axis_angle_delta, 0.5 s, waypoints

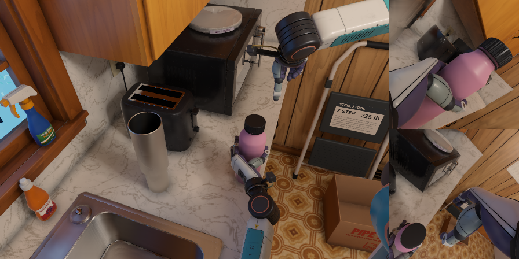R 342 -406 350, 0 0 -100, 7 -100 0, 80, tips 15 0 122, 24 95 122, 6 96 123, -9 32 78, -19 32 70. L 381 -363 139, -12 -99 -1, -99 12 0, 72, tips 17 -7 122, 22 -102 120, 4 -85 123, -12 -88 120, -29 -100 99. Camera 306 257 809, 29 -65 -70, -93 -36 -4

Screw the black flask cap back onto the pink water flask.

right position: -1.3 -1.4 0.0; rotation: -0.43 0.85 0.32 0.1; gripper: 8.1; thumb: 0.1 0.0 0.0; index: 0.0 0.0 0.0; middle: 0.0 0.1 0.0; ring: 0.0 0.0 0.0; little: 0.0 0.0 0.0
left position: 0.0 0.0 0.0; rotation: -0.60 0.80 -0.04 0.1; gripper: 9.3; thumb: -0.2 2.1 -0.1; index: -0.1 -0.2 -0.1; middle: 0.0 -2.0 -0.1; ring: 0.0 -1.7 0.0; little: 0.0 -0.2 -0.1
